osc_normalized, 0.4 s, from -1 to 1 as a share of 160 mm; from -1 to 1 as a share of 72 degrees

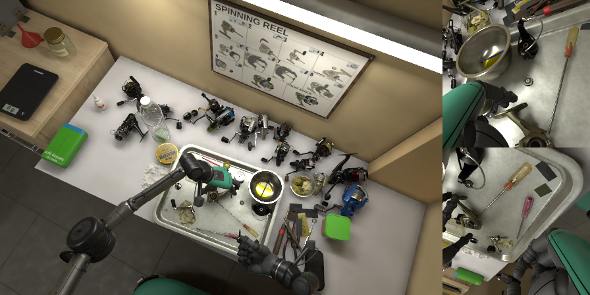R 473 -105 151, 26 96 12, -10 15 -98, 1, tips 19 34 106, 18 55 109, 7 45 63, -10 43 56, -22 42 51. L 606 4 36, -15 7 -99, -42 90 13, 96, tips 15 12 123, 24 -105 125, 6 -106 126, -10 -40 66, -22 -39 60. Base. Camera 399 -78 1039, 34 12 -93, 35 -94 0

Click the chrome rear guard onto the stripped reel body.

[0.000, 0.000, 0.000, 0.000, 0.000, 0.000, 0.99, 0.000, 0.000, 0.000, 0.007, -0.002, -0.005, 0.000, 0.000, 0.000, 0.000, 0.000, 0.000, 0.000, 0.000, 0.000, -0.008, 0.003, -0.068, 0.000, 0.000, 0.000, -1.00, 0.000, 0.000, 0.000, 0.000, 0.000, 0.000, 0.000, 0.000, 0.000, 0.000, 0.000, 0.000, 0.000, 0.000, 0.000, 0.000, 0.000, 0.000]
